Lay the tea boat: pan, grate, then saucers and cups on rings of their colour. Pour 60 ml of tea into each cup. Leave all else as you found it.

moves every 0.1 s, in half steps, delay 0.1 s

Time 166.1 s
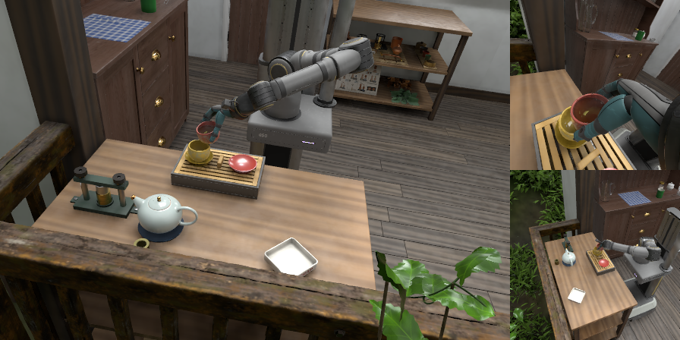C537 R477654496453585477456500590062t512499605i518573606m503573605e580596521

hold
R498498500503500496500
hold
R500500500501500496500
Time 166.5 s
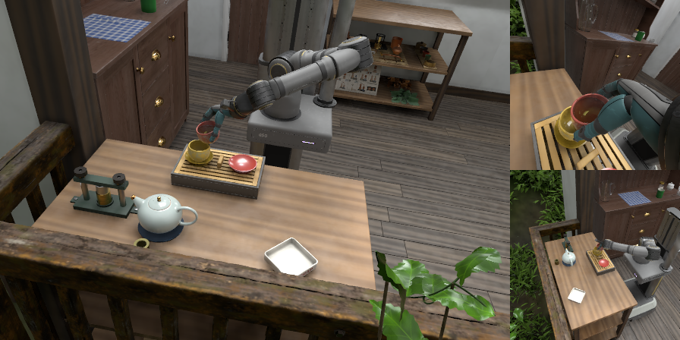C537 R477654496454586478456500590062t512499605i518573606m503573605e579595520

hold
R500500500501500496500
R498498500
R498498500503500496500
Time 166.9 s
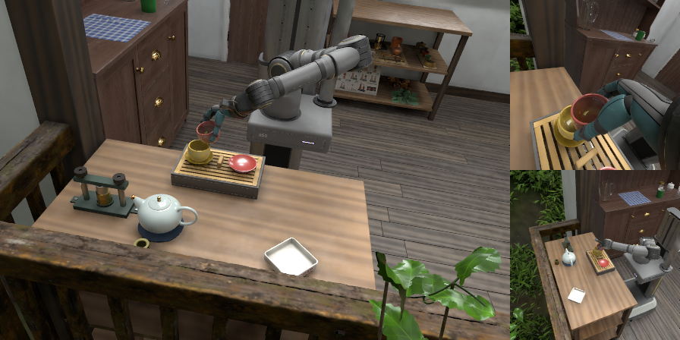C537 R478654496456587478456500590062t512499605i518573606m503573605e578594520

hold
hold
R498498500500500498500
hold
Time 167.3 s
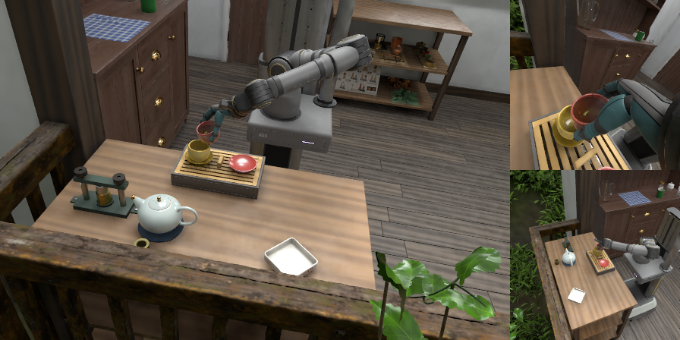C537 R478654496458588479456500590062t512499605i518573606m503573605e578594520

hold
hold
Rt502512502
hold
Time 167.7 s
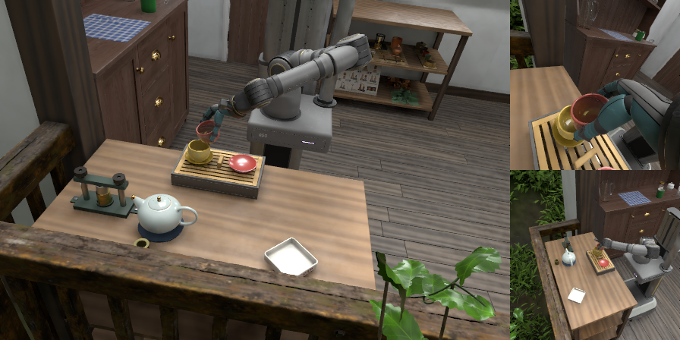C537 R477654496458588479456500590062t512499605i518573606m503573605e577594520

hold
hold
Rt500513501
hold
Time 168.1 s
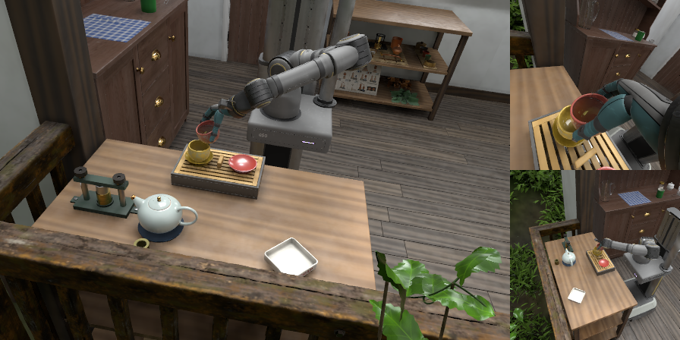C537 R477654496458588479456500590063t514498606i518573606m503573605e577594520

hold
hold
hold
hold
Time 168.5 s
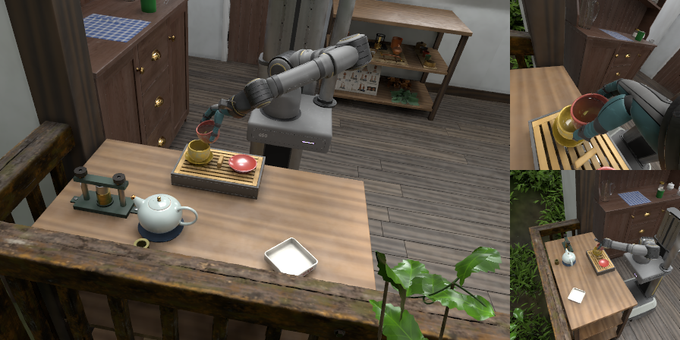C537 R477654496458588479456500590062t513499605i518573606m503573605e577594520

hold
hold
Rt499512501
hold
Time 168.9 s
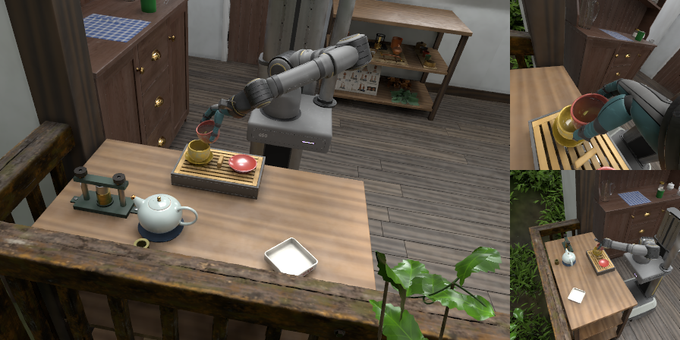C537 R477654496458588479456500590062t513499605i518573606m503573605e577594520

hold
hold
R498500500502500498500
hold
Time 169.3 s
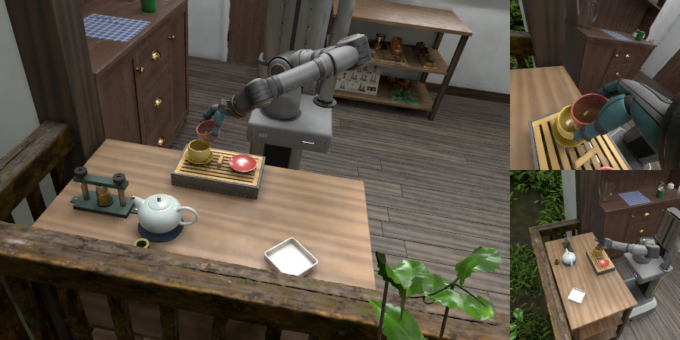C537 R477654496458588479456500590062t512499605i518573606m503573605e577594520

R498498500503500496500
R500498500
hold
R498500500500500498500
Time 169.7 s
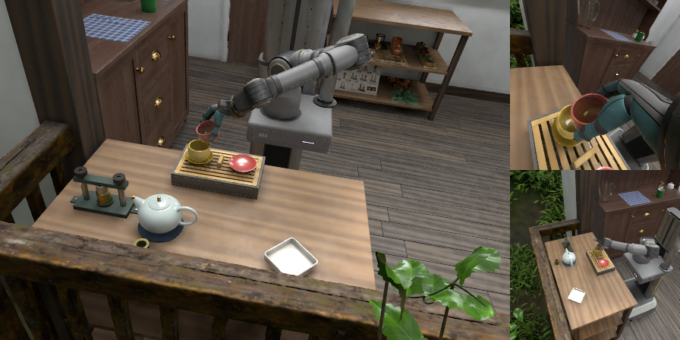C537 R477654496460589481456500590062t512499605i518573606m503573605e577593519

hold
R498498500501500496500
hold
hold
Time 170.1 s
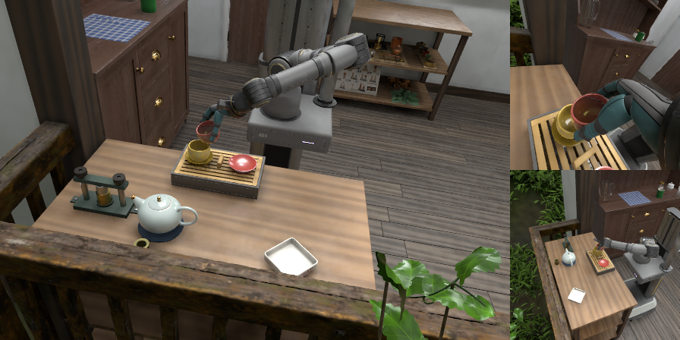C537 R477654496461590481456500590062t512499605i518573606m503573605e576593519

R498500500502500498500
hold
R498500500503500496500
hold
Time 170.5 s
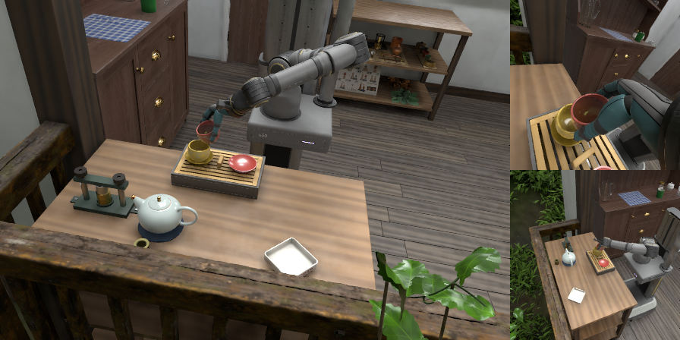C537 R477654496462591482456500590062t512499605i518573606m503573605e575592519

hold
hold
hold
hold
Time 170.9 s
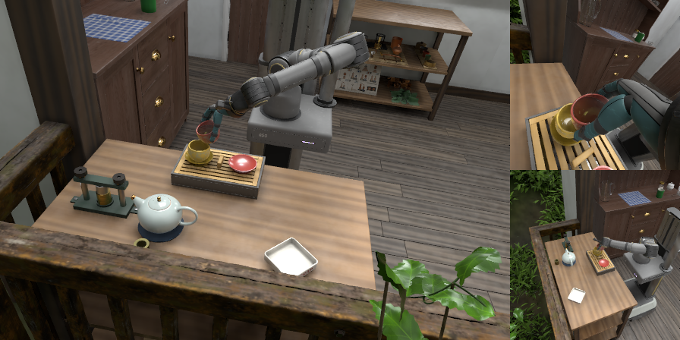C537 R477654496463591482456500590062t512499605i518573606m503573605e575592519

hold
hold
hold
hold
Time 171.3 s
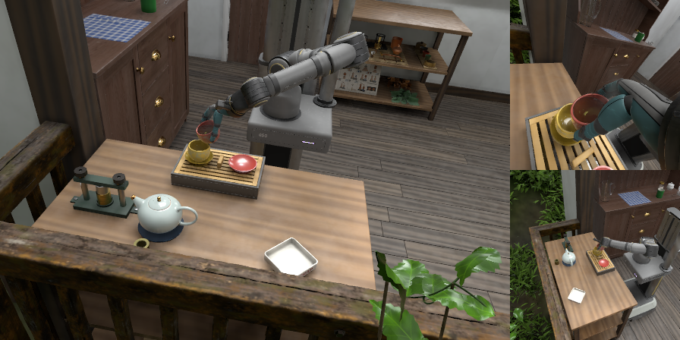C537 R477654496463591482456500590062t512499605i518573606m503573605e575592519

R498498500500500498500
hold
R498498500503500496500
hold
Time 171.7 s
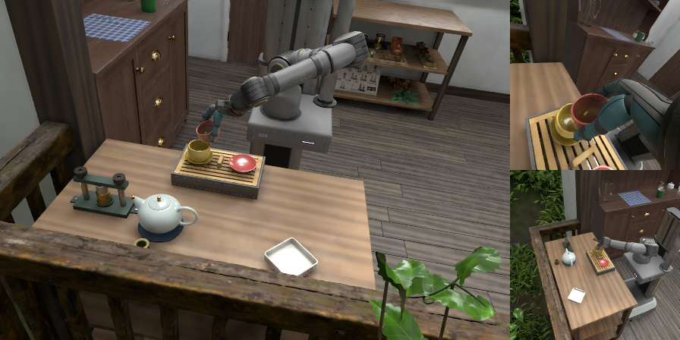C537 R477654496463591482456500590062t512499605i518573606m503573605e575592519

hold
R498500500500500498500
hold
R498498500501500496500t501511502
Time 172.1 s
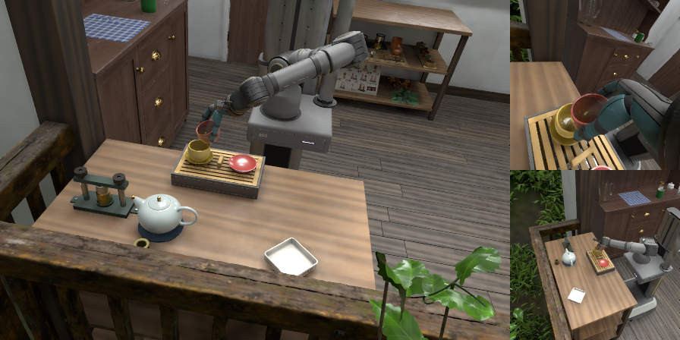C537 R477654496465592483456500590062t512499605i518573606m503573605e574591518

hold
hold
R500500500502500498500
hold
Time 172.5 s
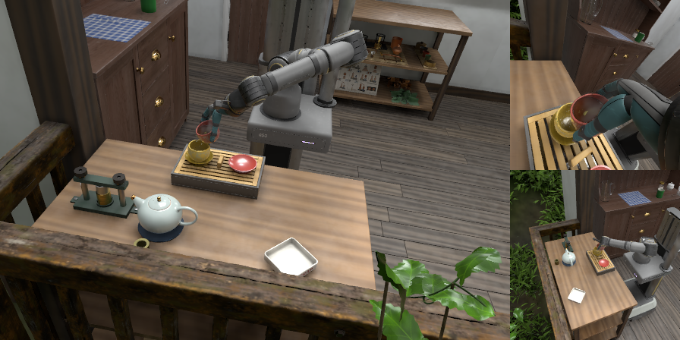C537 R477654496466593483456500590063t513498605i518573606m503573605e573591518

hold
R498498500500500498500
hold
hold
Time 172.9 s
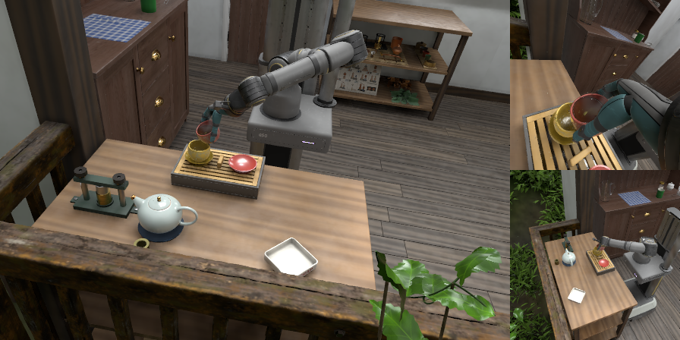C537 R478654496467593484456500590063t513498605i518573606m503573605e573591518

hold
hold
hold
hold
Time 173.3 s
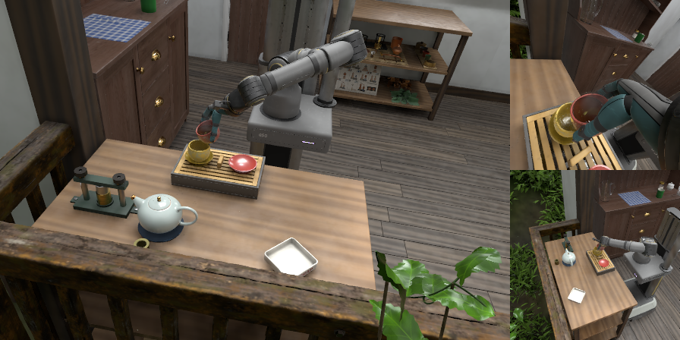C537 R477654496467593484456500590063t513498605i518573606m503573605e573591518

hold
hold
hold
hold
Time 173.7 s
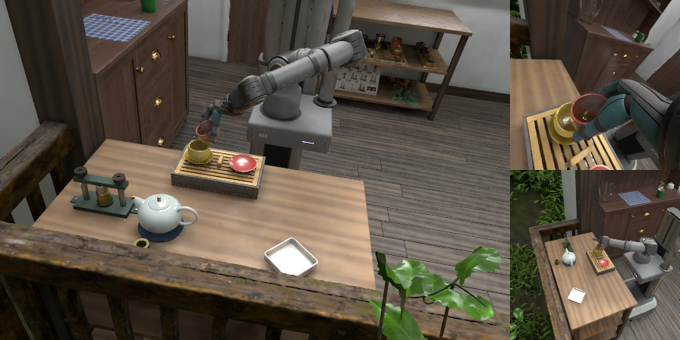C537 R477654496467593484456500590063t513498605i518573606m503573605e573591518

hold
hold
hold
hold
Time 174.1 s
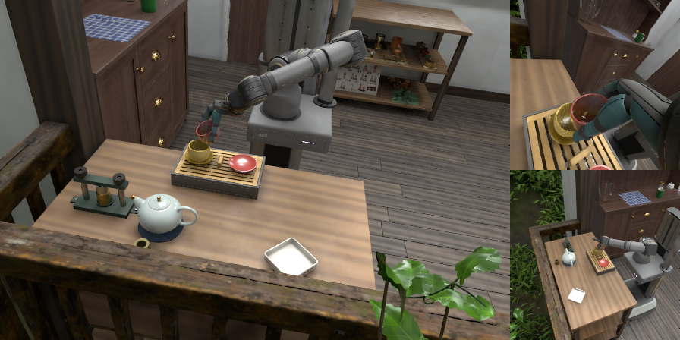C537 R477654496467593484456500590063t513498605i518573606m503573605e573591518

hold
hold
hold
hold
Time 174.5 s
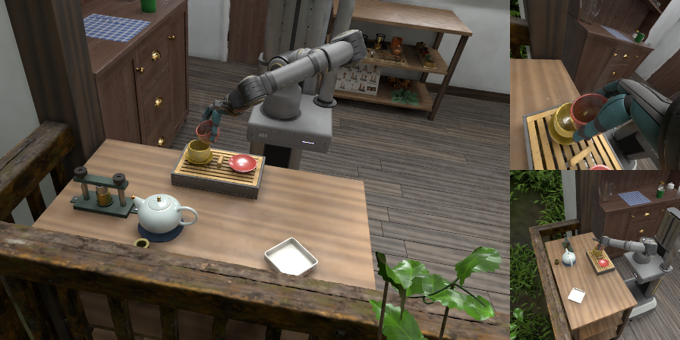C537 R477654496467593484456500590063t513498605i518573606m503573605e573591518

hold
hold
hold
hold
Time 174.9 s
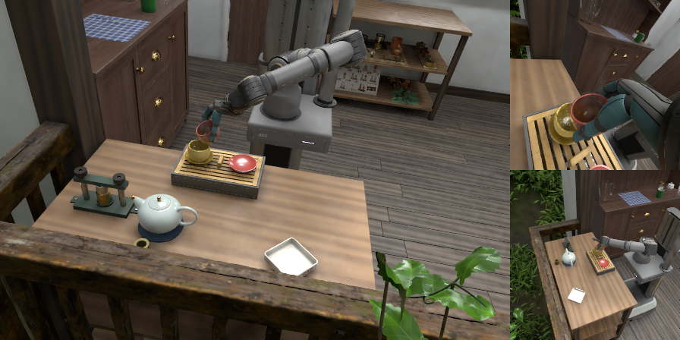C537 R477654496467593484456500590063t513498605i518573606m503573605e573591518

hold
hold
hold
hold
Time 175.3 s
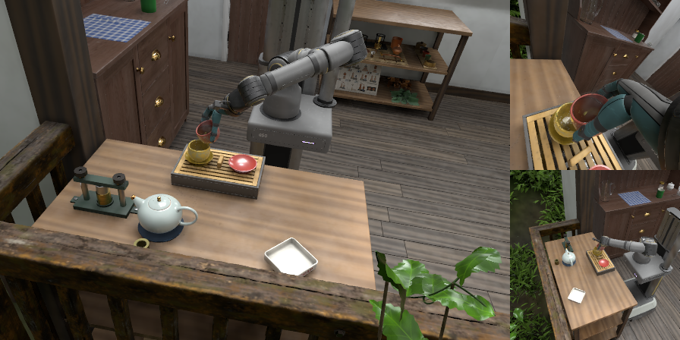C537 R477654496467593484456500590063t513498605i518573606m503573605e573591518

Rt499513501m501495500
hold
hold
hold
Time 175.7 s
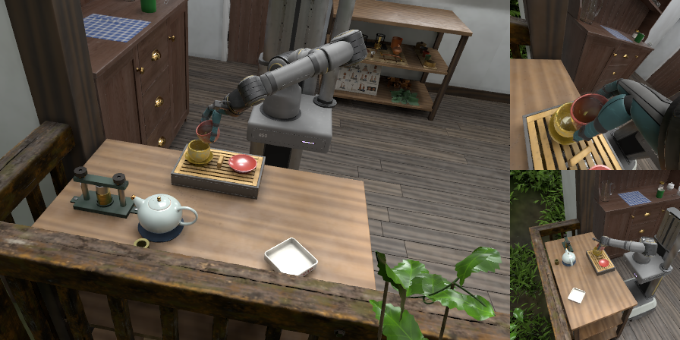C537 R477654496467593484456500590062t512499605i518573606m504573606e573591518

hold
hold
hold
hold
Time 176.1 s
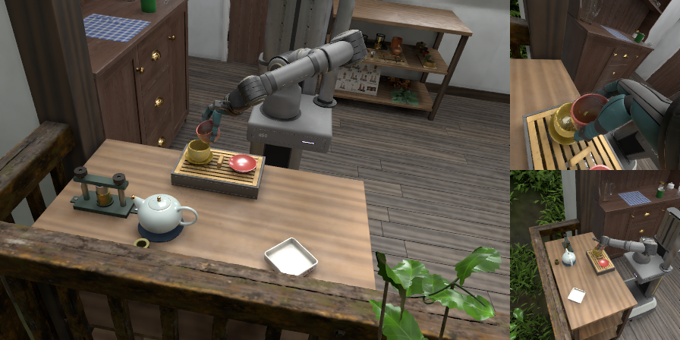C537 R477654496467593484456500590062t512499605i518573606m504573606e573591518

Rt502511501
hold
hold
hold
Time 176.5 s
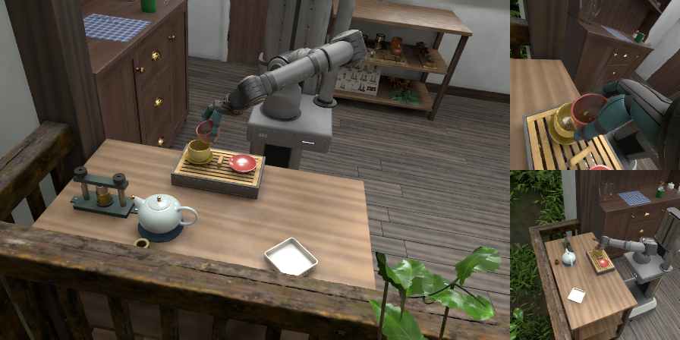C537 R477654496467593484456500590062t513499605i518573606m504573606e573591518

hold
hold
hold
hold
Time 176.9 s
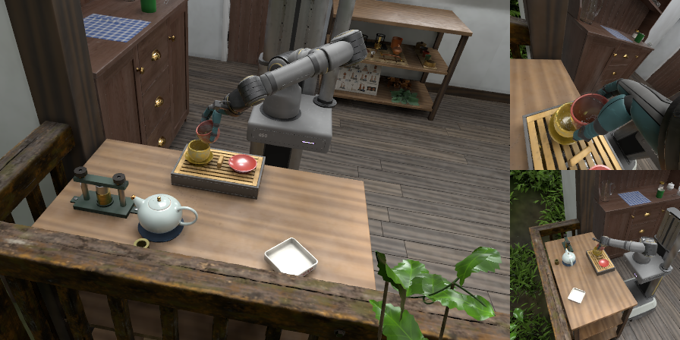C537 R477654496467593484456500590062t513499605i518573606m504573606e573591518

hold
hold
hold
hold
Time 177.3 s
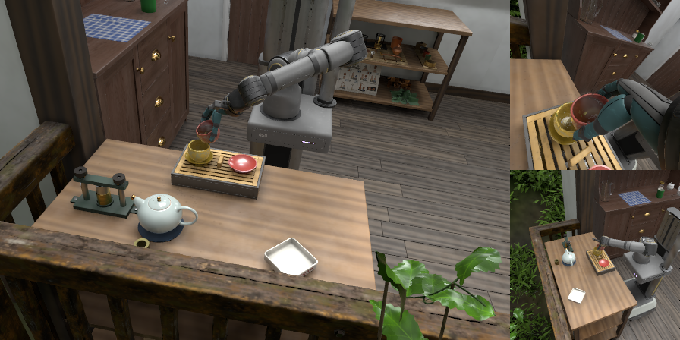C537 R477654496467593484456500590062t513499605i518573606m504573606e573591518

hold
hold
hold
hold
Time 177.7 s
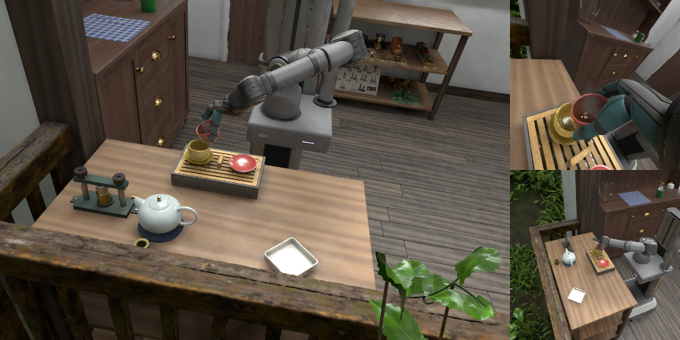C537 R477654496467593484456500590062t513499605i518573606m504573606e573591518

hold
hold
hold
hold
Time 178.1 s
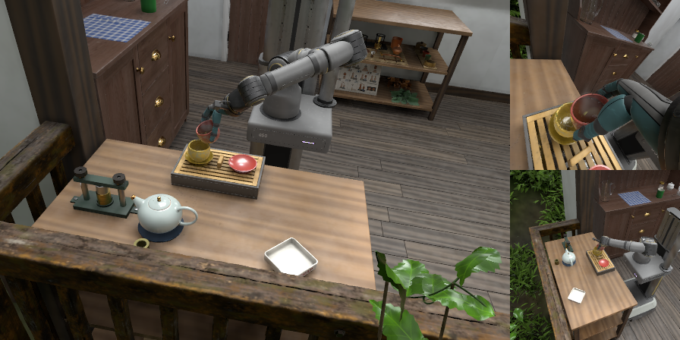C537 R477654496467593484456500590062t513499605i518573606m504573606e573591518

hold
hold
Rt499512501
hold
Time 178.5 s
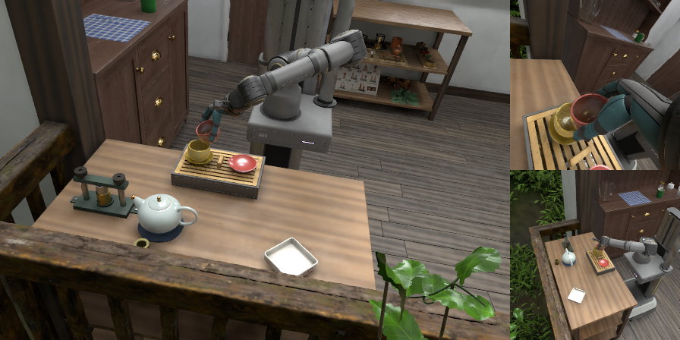C537 R477654496467593484456500590062t513499605i518573606m504573606e573591518

hold
hold
hold
hold
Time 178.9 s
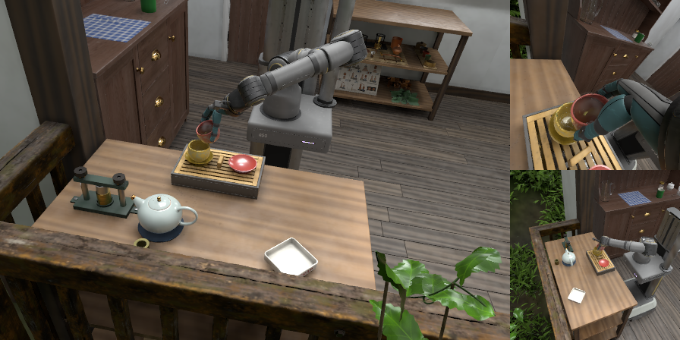C537 R477654496467593484456500590062t512499605i518573606m504573606e573591518

hold
hold
Rt501511501
hold
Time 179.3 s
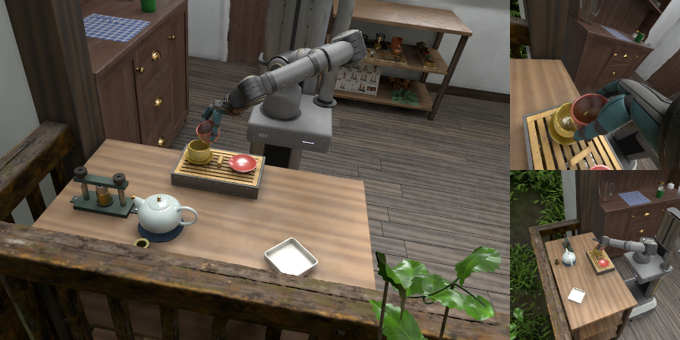C537 R477654496467593484456500590062t512499605i518573606m504573606e573591518

hold
hold
hold
hold
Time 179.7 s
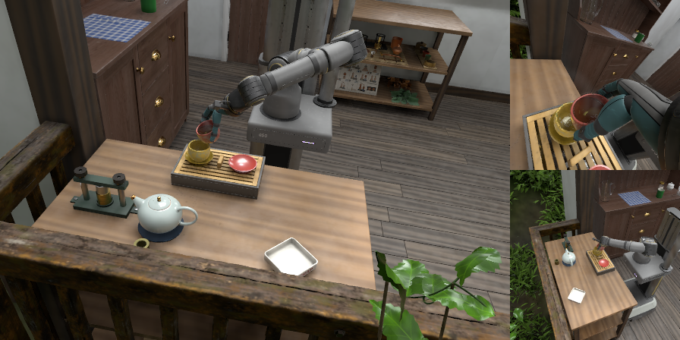C537 R477654496467593484456500590062t512499605i518573606m504573606e573591518

hold
hold
hold
hold
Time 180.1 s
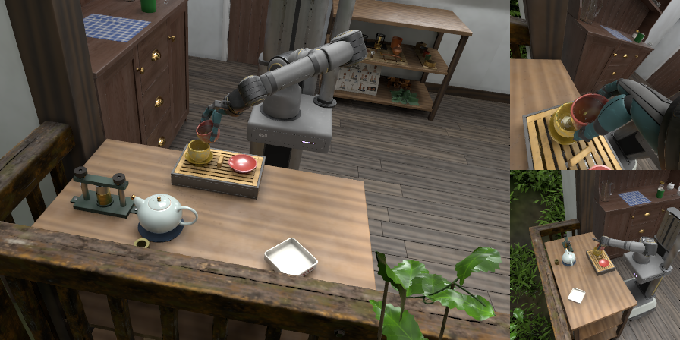C537 R477654496467593484456500590062t512499605i518573606m504573606e573591518

hold
Rt502512501
hold
hold
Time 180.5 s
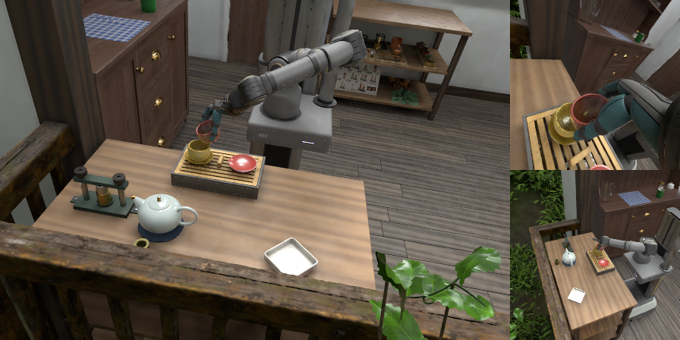C537 R477654496467593484456500590061t513499605i518573606m504573606e573591518

hold
hold
hold
hold
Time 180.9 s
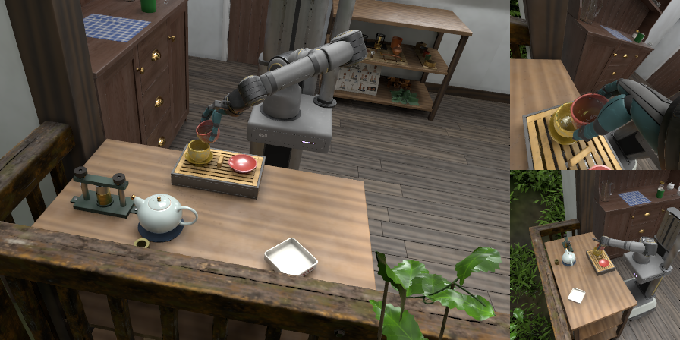C537 R477654496467593484456500590061t514499605i518573606m504573606e573591518

R496500497
R494500497t499511501m500495499
R492502497500500498500
R490502497
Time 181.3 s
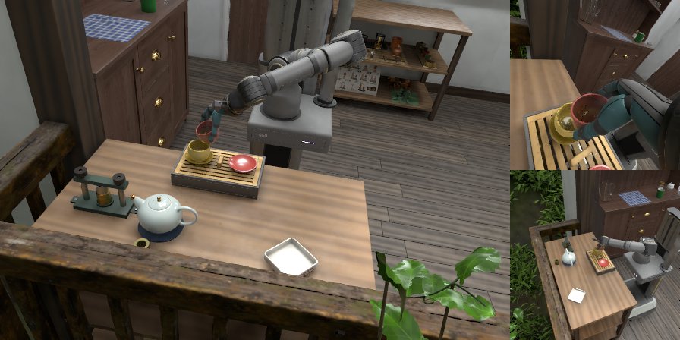C537 R477654496467593484456500590061t514499605i518573606m504573606e572591518

R492502497503500496500
hold
R498498500503500496500
R498498500
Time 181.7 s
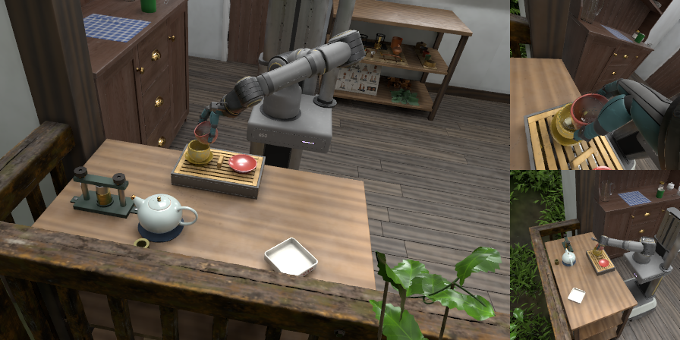C537 R476654496469594485456500590061t513499605i518573606m503573606e571591516

R498498500501500496500
hold
R498500500501500496500
hold
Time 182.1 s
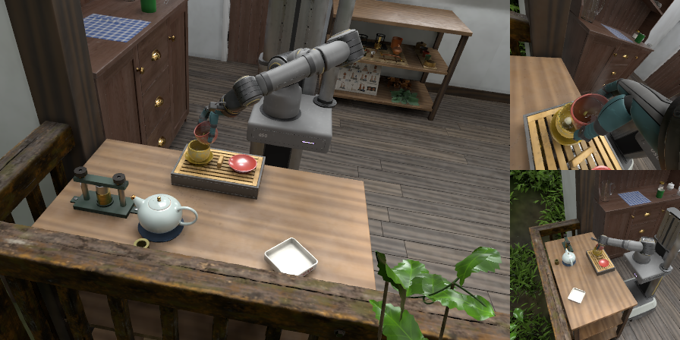C537 R476654496471595486456500590061t513499605i518573606m503573606e570590516

R498500500502500498500
R498498500502500498500
hold
hold
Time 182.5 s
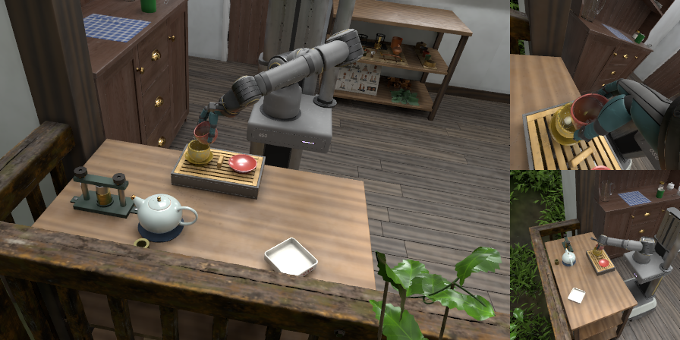C537 R476654496472595487456500590061t513499605i518573606m503573606e569590516

hold
R500500498
hold
hold
